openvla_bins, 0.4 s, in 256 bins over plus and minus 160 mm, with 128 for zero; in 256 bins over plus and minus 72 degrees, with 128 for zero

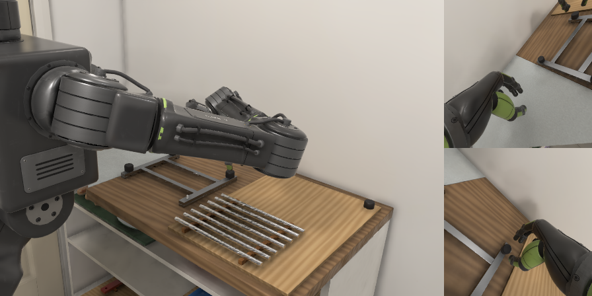R 35 42 1156, -3 93 37, 52 -30 80, 36, tips 15 20 125, 24 71 125, 6 73 125, -10 41 61, -22 40 56. L -318 -80 1312, -4 93 35, -89 13 -44, 28, tips 15 -25 125, 24 -68 126, 6 -69 126, -10 -40 66, -21 -39 59. Base. Camera 524, 4 -93 -37

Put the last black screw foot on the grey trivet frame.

193 135 107 127 135 130 96 128 128 128 128 128 128 128 128 128 128 128 131 128 128 129 128 128 128 128 128 128 75 128 128 128 128 128 128 128 128 128 128 128 128 128 128 128 128 128 128
